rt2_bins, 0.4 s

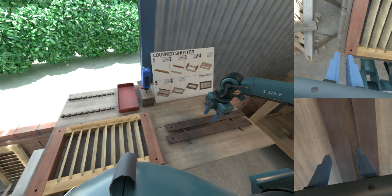R 399 -384 50, 0 0 -100, -100 -8 0, 47. L 259 385 205, 0 -1 -100, 0 -100 1, 13. Base. Head -9 43. Camera 111 -12 494, 72 -11 -68, -15 -99 0

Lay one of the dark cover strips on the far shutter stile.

0 130 128 108 126 128 126 147 128 128 128 128 128 128 225 128 128 128 128 128
